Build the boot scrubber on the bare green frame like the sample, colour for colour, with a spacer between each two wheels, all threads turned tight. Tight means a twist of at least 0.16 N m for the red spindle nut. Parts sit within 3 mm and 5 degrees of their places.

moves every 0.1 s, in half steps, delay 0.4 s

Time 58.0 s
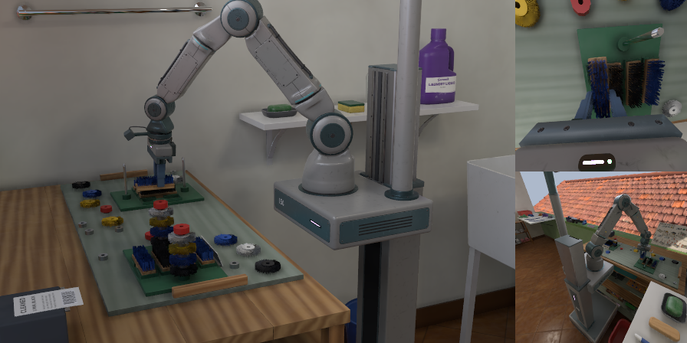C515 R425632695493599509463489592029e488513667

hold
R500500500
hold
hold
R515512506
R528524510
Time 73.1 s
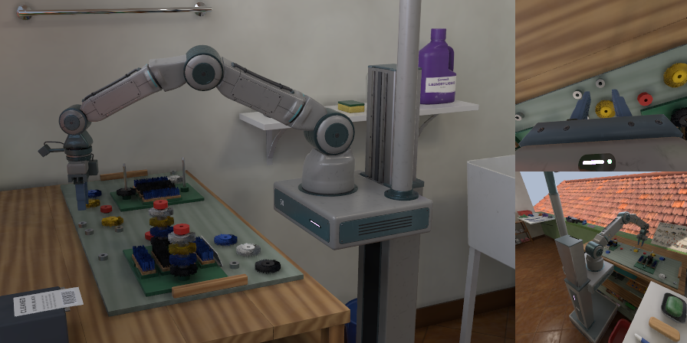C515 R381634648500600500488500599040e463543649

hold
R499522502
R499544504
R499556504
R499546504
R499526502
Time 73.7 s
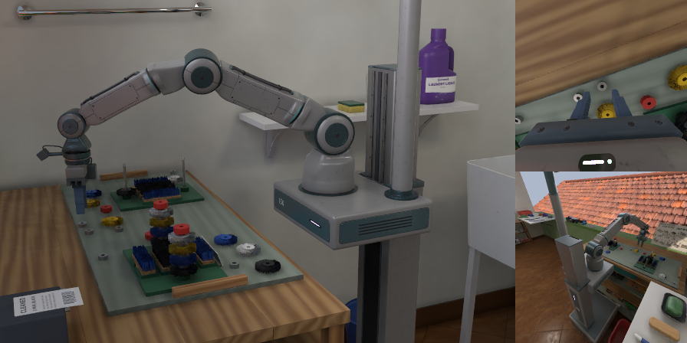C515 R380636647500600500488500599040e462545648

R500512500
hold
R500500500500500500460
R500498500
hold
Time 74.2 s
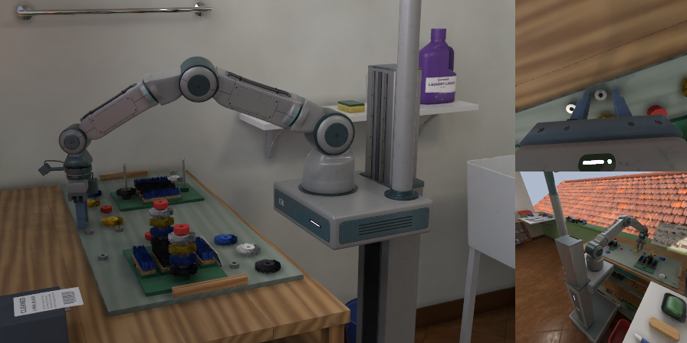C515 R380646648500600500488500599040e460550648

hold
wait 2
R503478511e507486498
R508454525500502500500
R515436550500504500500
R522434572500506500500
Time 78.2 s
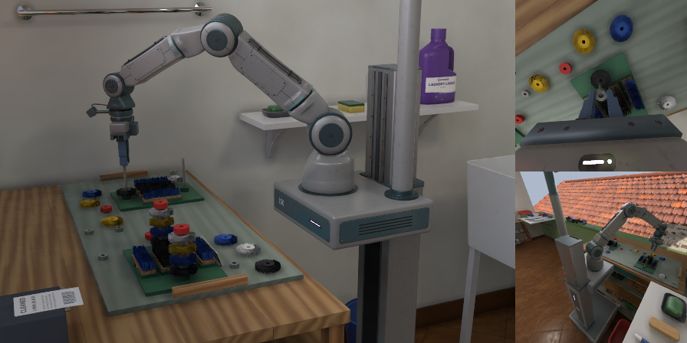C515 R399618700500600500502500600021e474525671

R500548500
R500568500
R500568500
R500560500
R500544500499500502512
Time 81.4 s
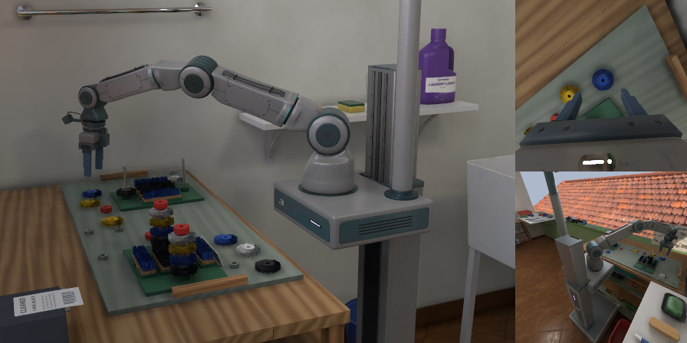C515 R371630716491600501517500599073e457555683

R500500500
hold
hold
R499522502
R499544504
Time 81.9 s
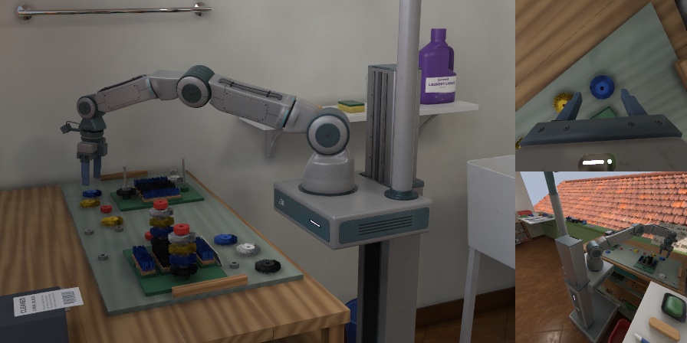C515 R369635717490599502517500599073e456560685

R501556504
R499546502
R502526501
R500510500
hold
R500498500500500500460
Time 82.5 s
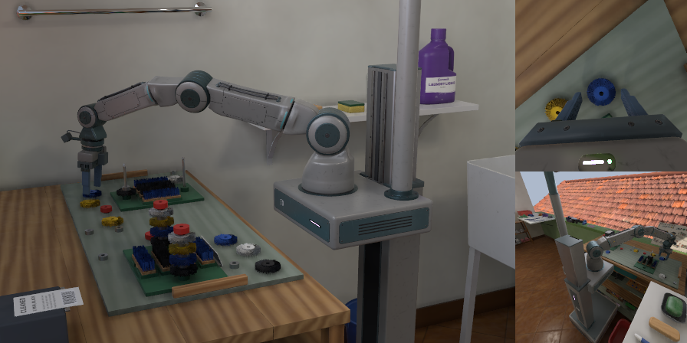C515 R369643717490599502517500599073e455563685

R500500500500500500460
R500500500500500500460
R500500500500500500490
R500500500500500500490
R500500500500500500490
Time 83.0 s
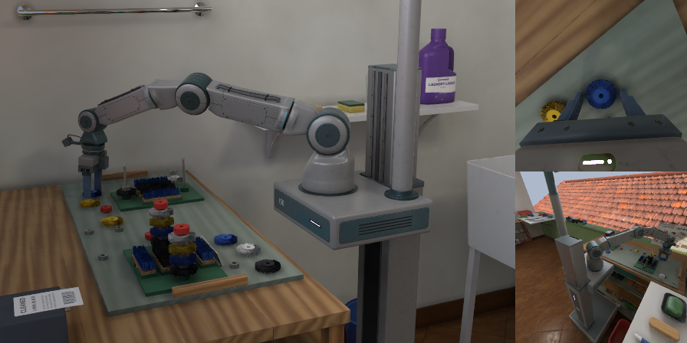C515 R369646717490599502517500599057e454565685

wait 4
R505474495e504478486
R515448492500502500500
R531420479
R547414471500504500500
R556408463500504500500
R561410461501506498500
R563414459
R562422461501504498500
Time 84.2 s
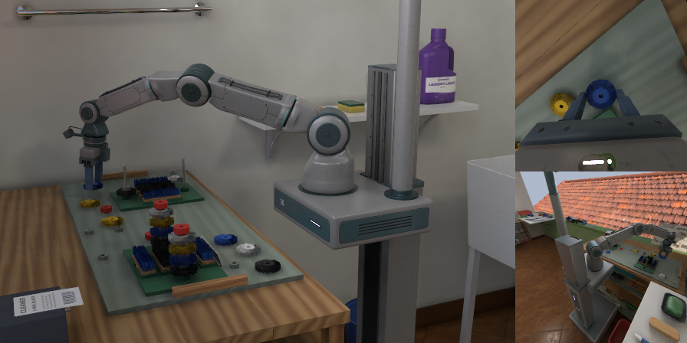C515 R372637715490599502518500598057e457556682

R552446469
R538474475498502499500
R518500486
R505508495
R498508501
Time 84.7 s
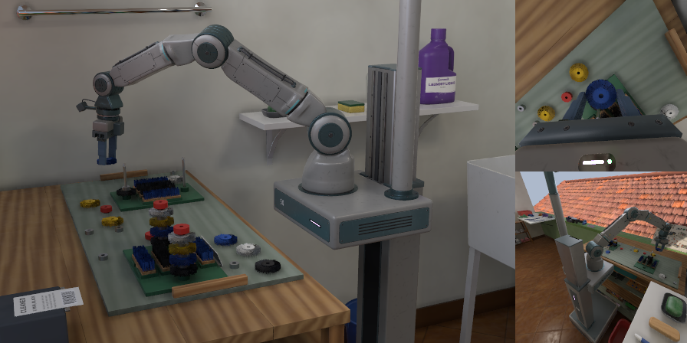C515 R387616706490599502521500598057e470530672

hold
hold
R500500500
hold
hold
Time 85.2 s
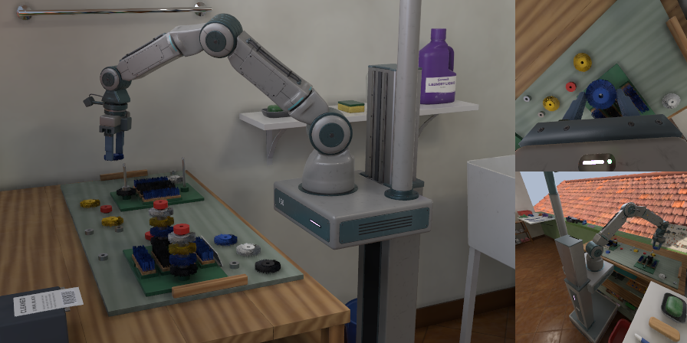C515 R392613702490600502522501598057e474525670

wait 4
R518500496
R533502492502500501500
R542502491
R536504491
R522508494
R509508496
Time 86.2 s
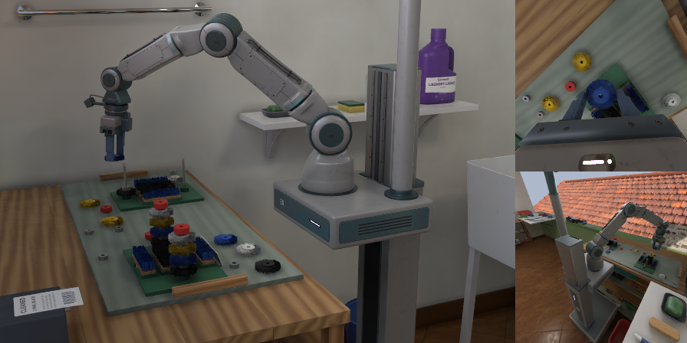C515 R393614702490599502522501598057e474525670

R502510499
R500512500
R499516502
R500518500
R500514500
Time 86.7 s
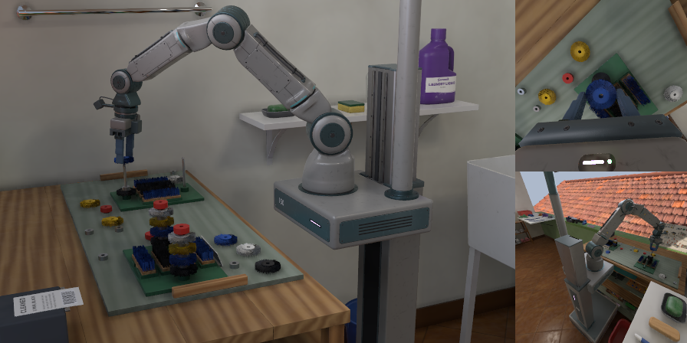C515 R399615700490599503522500598057e479520668

hold
hold
hold
R500534500
R500566500
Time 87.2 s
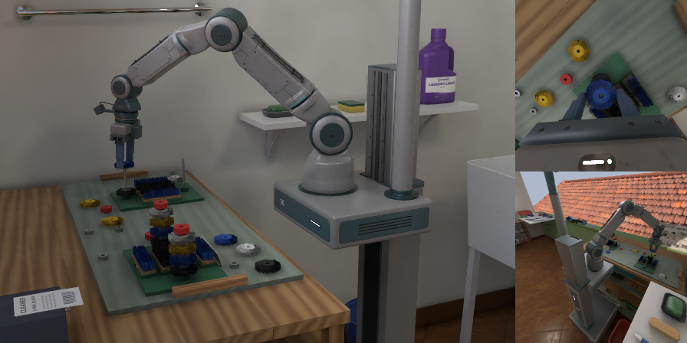C515 R399619700490599503522500598057e478521668

R500580500
R500564500500500500511
R502538501
hold
hold
hold
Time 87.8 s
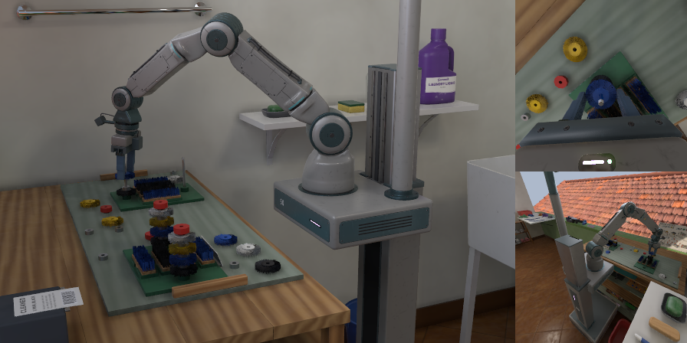C515 R399629700490599502522500597057e474525669

hold
R501472498
R499442496500500500497
R497412487
R495406472499498498491
R491416444499498496500
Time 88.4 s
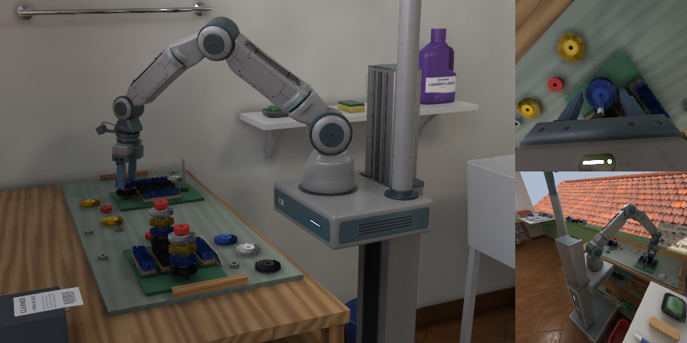C515 R399634700490599502522500597068e473527669

R487440418500500494490
R483470396499500496500
R480494389499498496493
R483512388499498496500
R482522389499498496500
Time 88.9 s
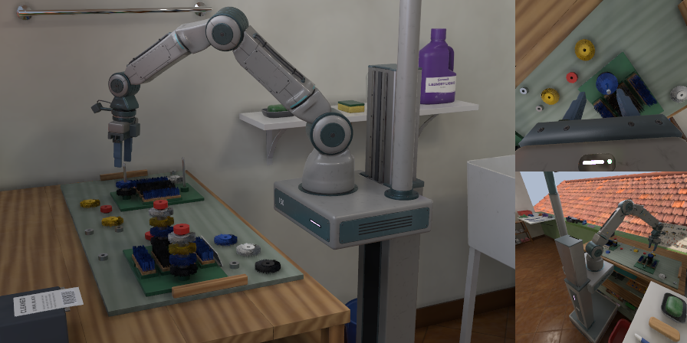C515 R398615695491600502521500598057e479520666

R482530389499498496500e481532447
R484534392499498496500e479536447
R483540394
R484546398499500498500
R484558407497500495500
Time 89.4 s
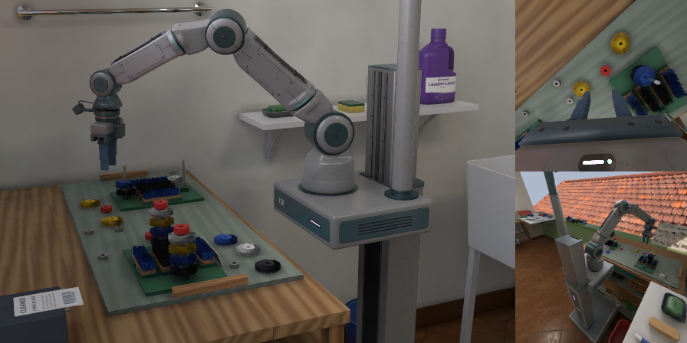C515 R394613668495600501521500598040e478522654

R486564415
R491564444499498498500
R496556468
R496536491
R497520497
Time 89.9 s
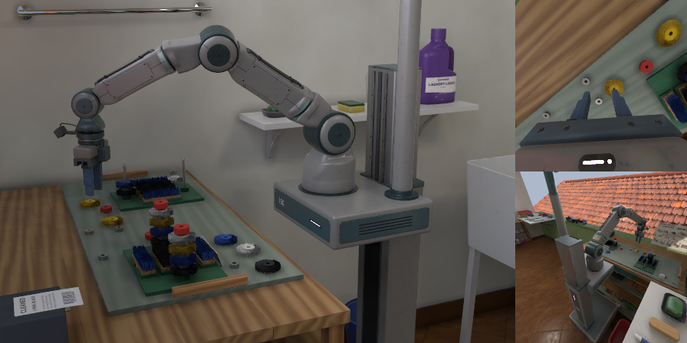C515 R389624642499600501520500598040e472533642

R498504501
R499502502
hold
hold
hold
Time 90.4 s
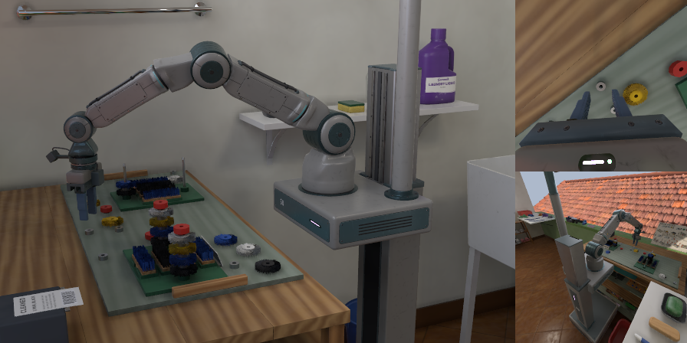C515 R388636634500600500519500598040e468541638

R500522500
R500544500
R500556500
R500546500
R502528501
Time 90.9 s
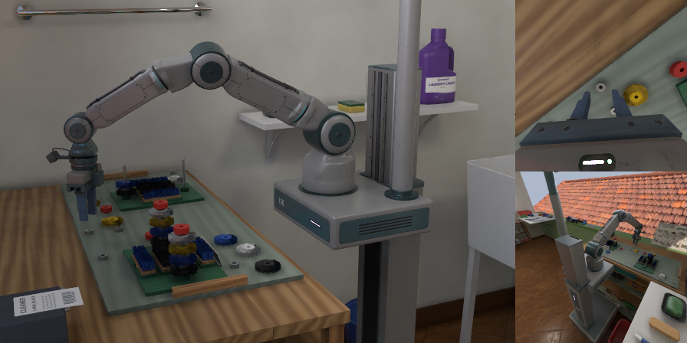C515 R387636634500600500519500598040e468541638

hold
hold
R500498500500500500460
hold
hold
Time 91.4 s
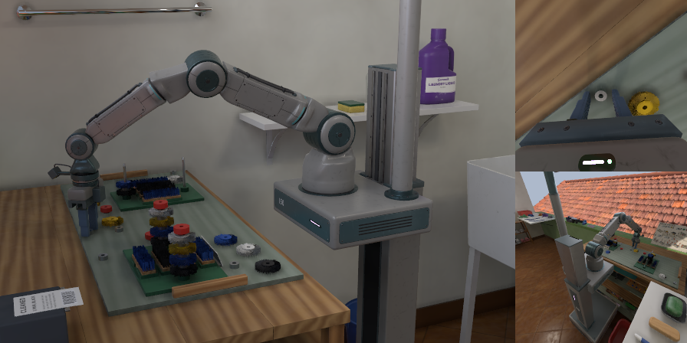C515 R388646634500600500519500598040e465546638

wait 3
R501478511
R503456528
R508440556
R509442579
R512444594500502500500
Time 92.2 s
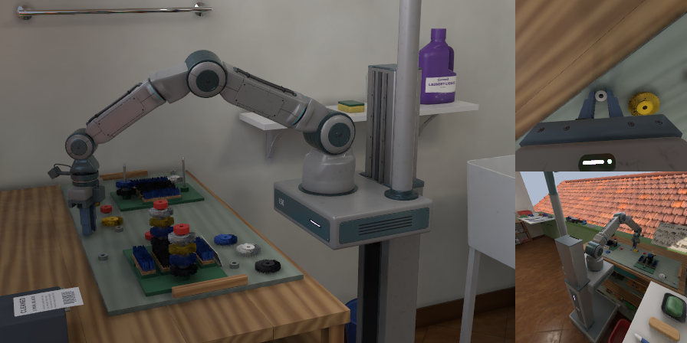C515 R387646634500600500519500598021e465546638

R511448598
R512450599
R512450599501502498500
R512450601
R512454601
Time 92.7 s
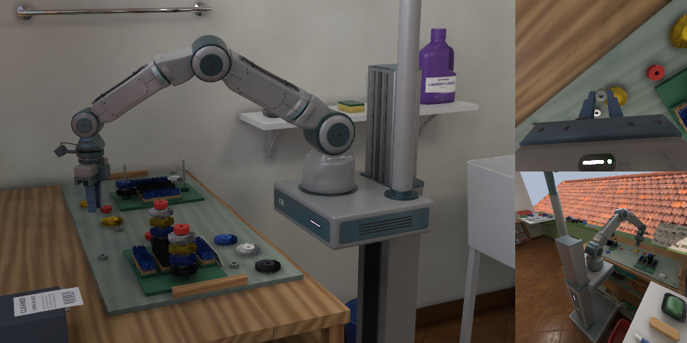C515 R389634648500600500519500598021e469536645

R512456601502502501500
R512456601
R512458601
R511464598500502500500e504494538
R509480579
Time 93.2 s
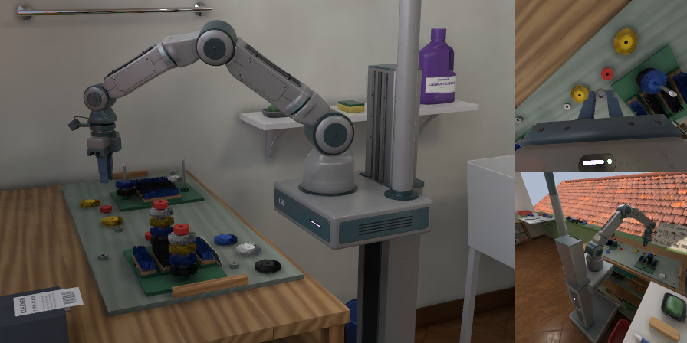C515 R393621673500600500521500598021e472528658

R508498556
R502508530
R498510514
R498506501
R498504499
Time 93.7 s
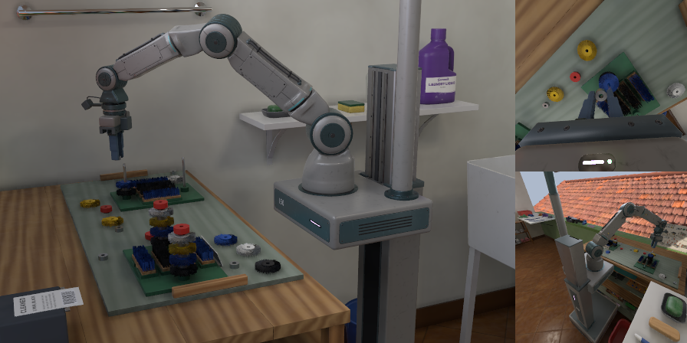C515 R396612697499600500522500597021e474525668

hold
hold
hold
hold
hold
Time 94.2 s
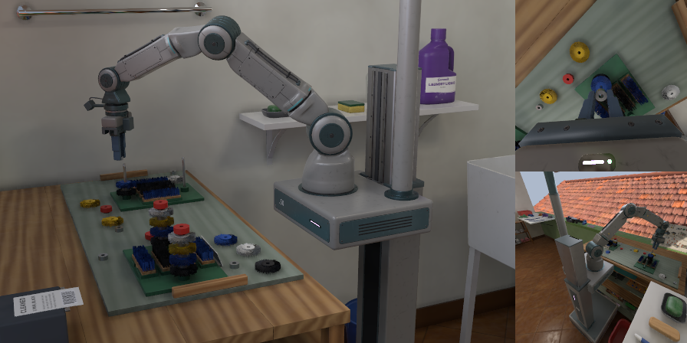C515 R396614701500600500522500598021e473526670

R513504497
R524506494
R522506494
R511506497
R502512499
R500514500
R502516501
R500518500
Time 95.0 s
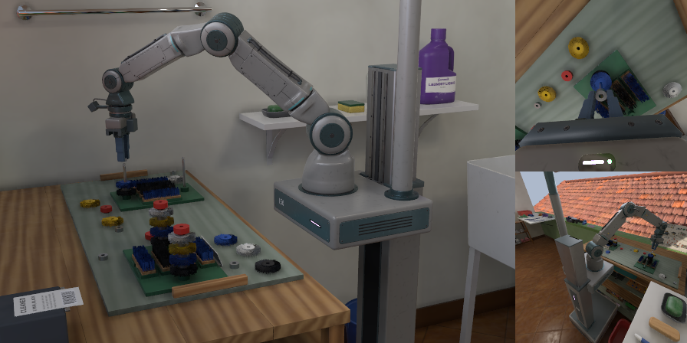C515 R399615700499600500522500597021e475524669

R500514500
hold
hold
hold
R500526500
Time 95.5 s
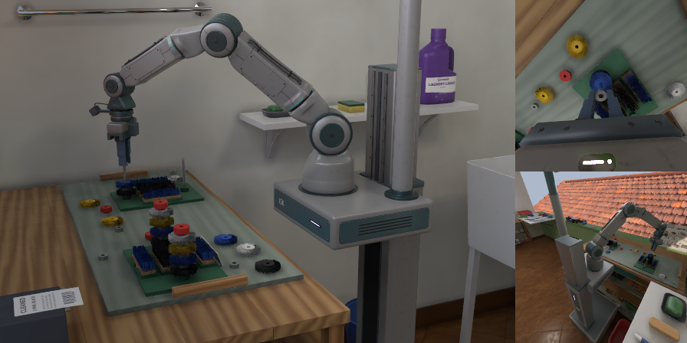C515 R400619700500600500522500597021e474525669

R500552500
R500562500
R500548500500500500511
R502526501
hold
R500502500
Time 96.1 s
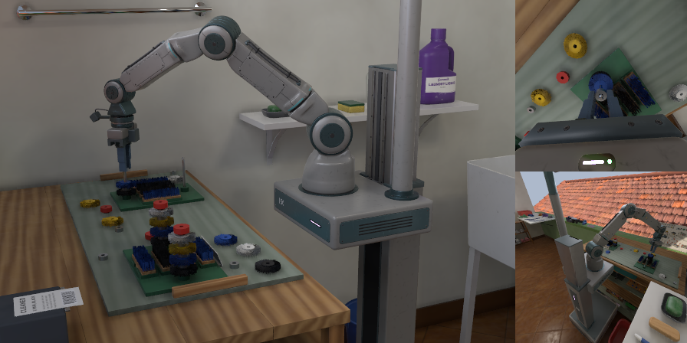C515 R400624700500600500522500597021e473527669

R500500500
hold
hold
R500474500
R498446499500500500504
R492414498
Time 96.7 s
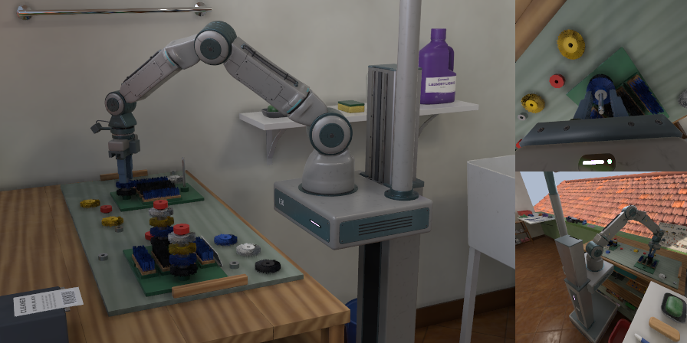C515 R400631700500600500522500597032e470529669

R485408494500500500516
R459434485
R434478478500502500515
R420530474
R422564475498502499510
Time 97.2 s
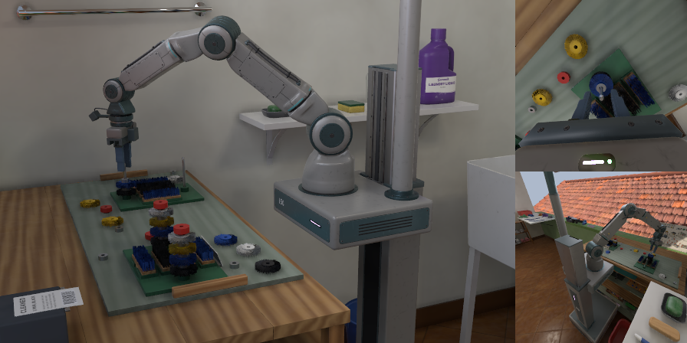C515 R399619700500600500522500597047e473526669

R432582475
R439584479500502500500
R454574485
R474558491
R488534497
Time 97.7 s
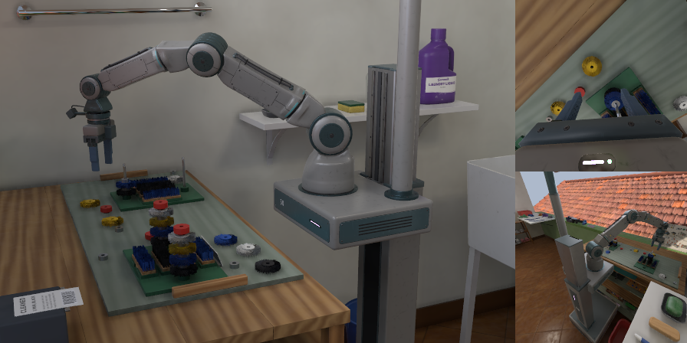C515 R382621695500600500523500597073e465537669

R494516500
R496506501
hold
hold
hold
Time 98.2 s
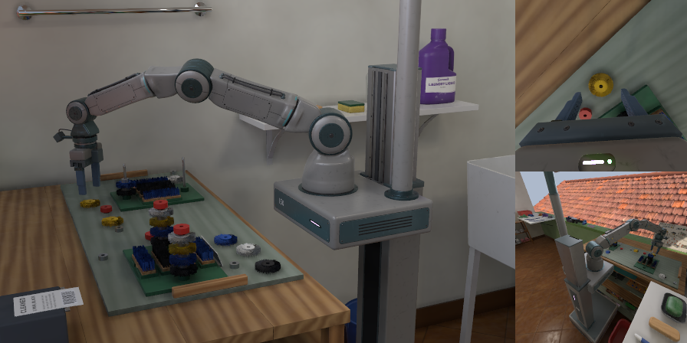C515 R374635692500600500524500597073e456554670

hold
R502522501
R502542501
R502554501
R500544500
R500528500
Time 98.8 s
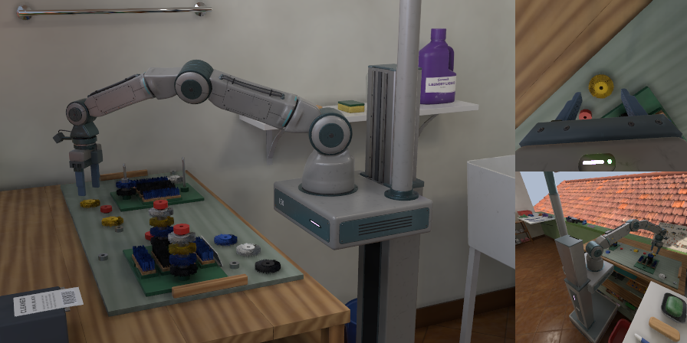C515 R374636692500600500524500597073e456555670

hold
R500500500
R500498500500500500460
R500498500500500500460
R500500500500500500460
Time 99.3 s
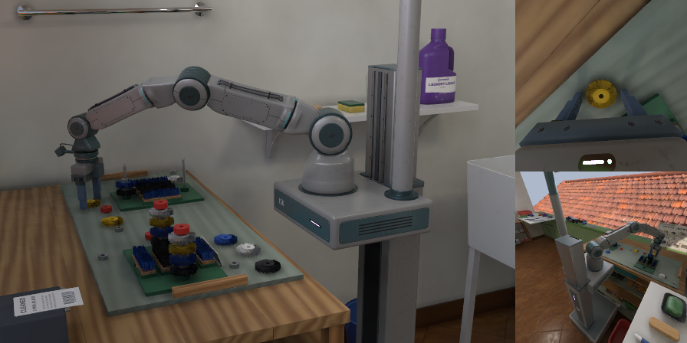C515 R374646692500600500524500597073e454559670

R500500500500500500490
R500500500500500500490
R500500500500500500490
hold
hold
hold
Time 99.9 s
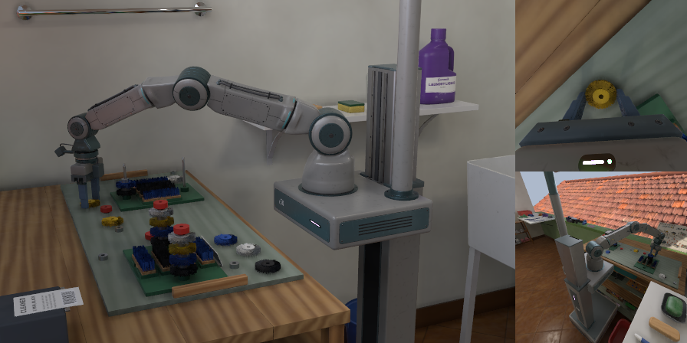C515 R374646692500600500524500597057e454559670

hold
R502476501
R507450504
R518422509
R531412517500498500500
R541406524
R548408528
R552414529501498498500e542428497
R550422528
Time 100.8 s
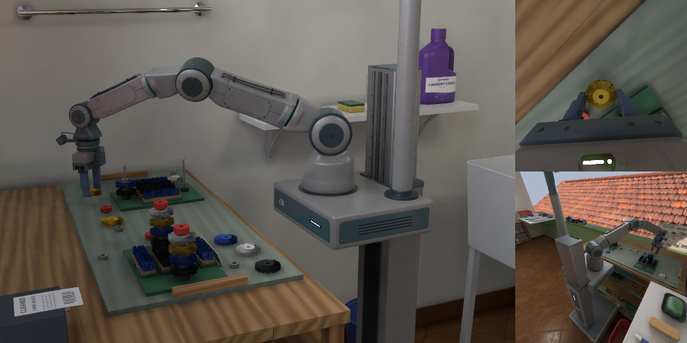C515 R376635694500600500524500597057e457553670

R543448524
R532476519
R517500513
R505508505
hold
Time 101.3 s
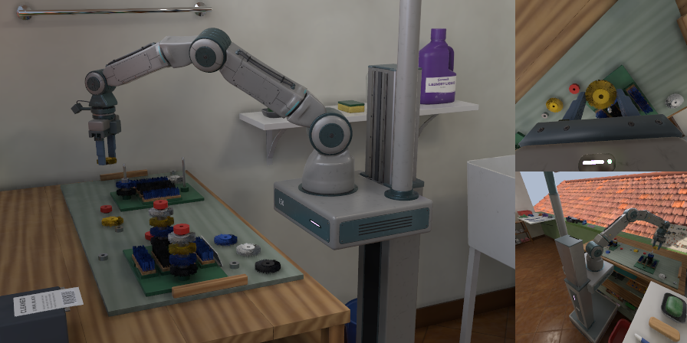C515 R388614700500600500522500597057e467534670

R498504499
hold
hold
hold
hold
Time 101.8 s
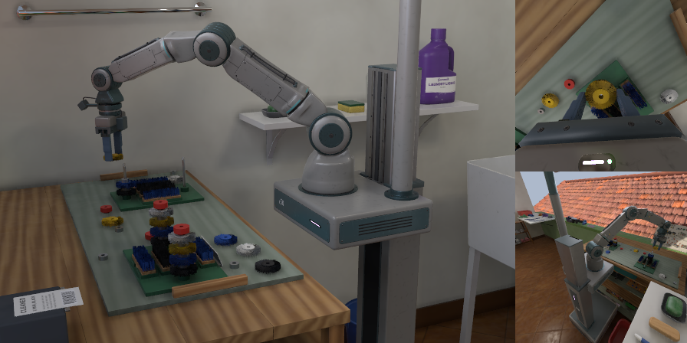C515 R391614702500600500522500597057e470530671

hold
hold
R500500500
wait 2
R518500496
R535502493
R542502491
R537504493500498500500
R524508496
R511508499
R502510499
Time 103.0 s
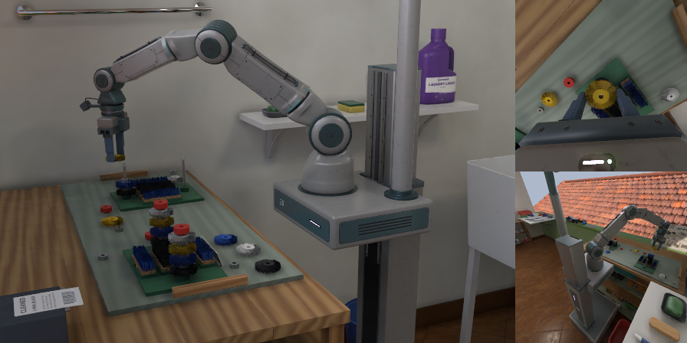C515 R394614701500600500522500597057e472528670

R500512500
R500516500
R500518500
R500514500
hold
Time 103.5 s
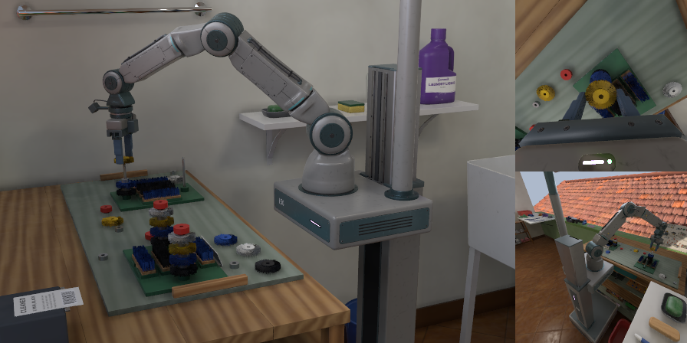C515 R399616700500600500521500598057e475524669

hold
hold
hold
R500520500
R500540500
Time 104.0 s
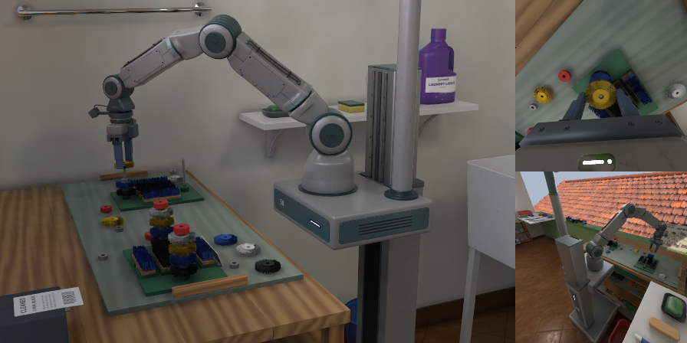C515 R399619700500600500522500598057e474525669

R500548500
R500538500500500500511
R500522500
R500508500
hold
hold
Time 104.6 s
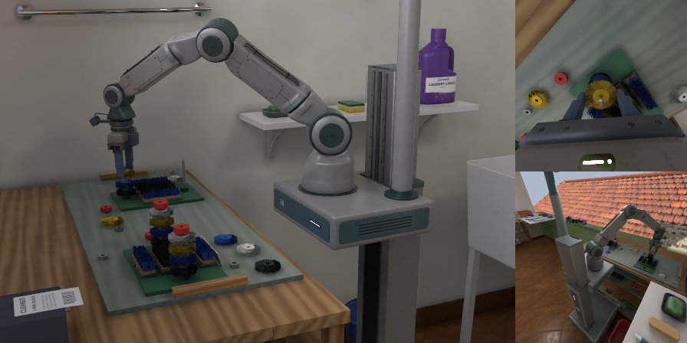C515 R399626700500600500521499598057e472528669

hold
R501474498
R502446492500502500497
R505426468499504502500
R509430438500506500492
R510454409500506500500
R512482394500506500490
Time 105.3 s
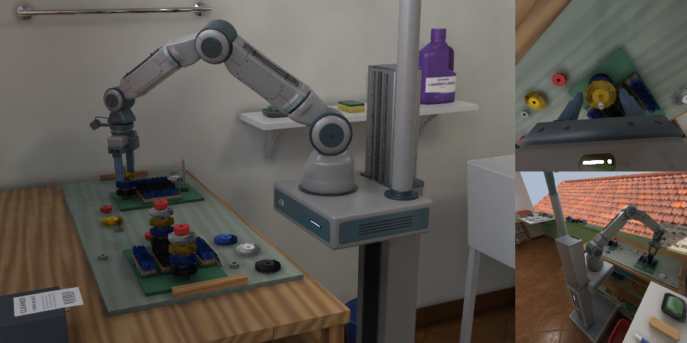C515 R399627700501600500522499598068e471528669

R514506388500508500500
R512516387500508500493
R513522390498508499500
R513526390498508499500
R513532392500510500500
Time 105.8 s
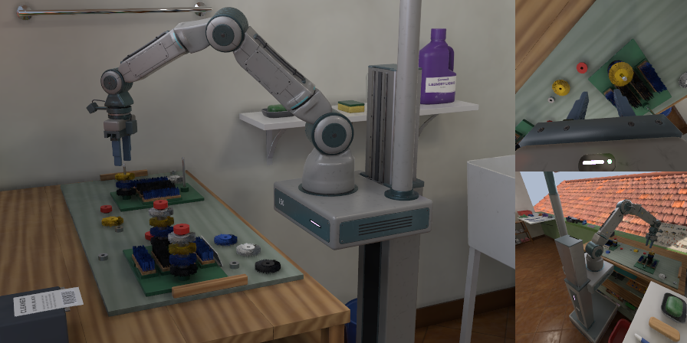C515 R401614684500600500526500597047e479520661

R512540394500508500500
R512552402500508500500
R511562414498506499497
R506562439499504502500
R503556468499502502500
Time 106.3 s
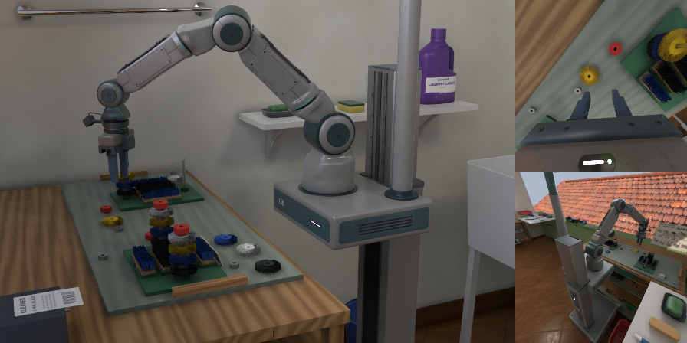C515 R404619656500600500533500594040e482520648

R500536492
R498518499
hold
R499502502
hold
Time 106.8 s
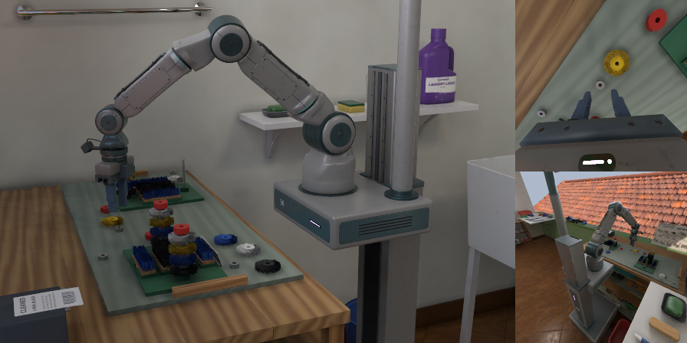C515 R406633638500600501538500593037e480526638

hold
hold
R502522501
R502544501e484522489
R502556501
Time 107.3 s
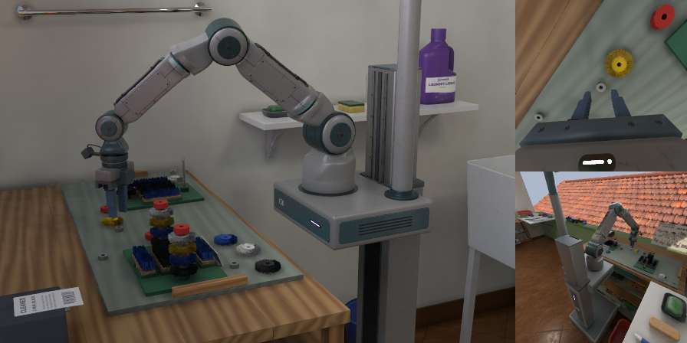C515 R406636638500600500538500593037e479527638

R501546498
R502528501
hold
hold
R500500500500500500463
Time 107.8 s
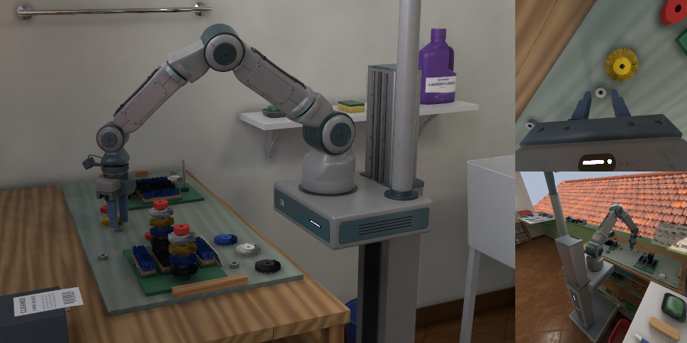C515 R406644638500600500538500593037e476530637

hold
hold
hold
hold
hold
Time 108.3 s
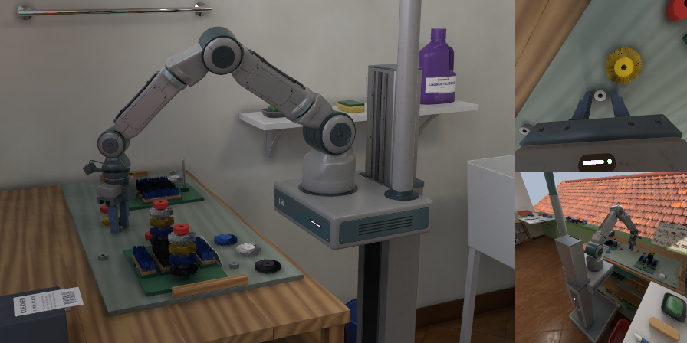C515 R406646638500600500538500593022e475532637

R499472502
R498446508
R495420528
R492416552500502500500
R488422575
R486434589
R484446597501502498500
R483452601
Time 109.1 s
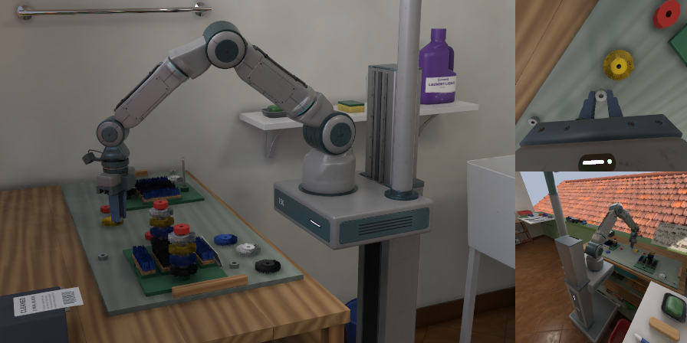C515 R406637640499600500538500593020e478528638

R484460603
R484464605500502500500
R483466607
R481470607
R482474605502502501500
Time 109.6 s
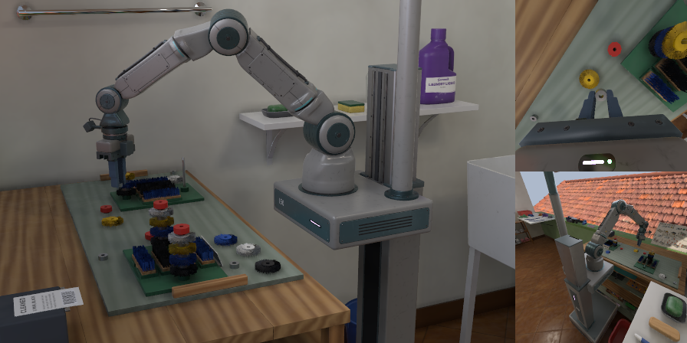C515 R403621662500600500539500592020e480522650

R483480601
R488494584
R490506559
R494514529
R495512511
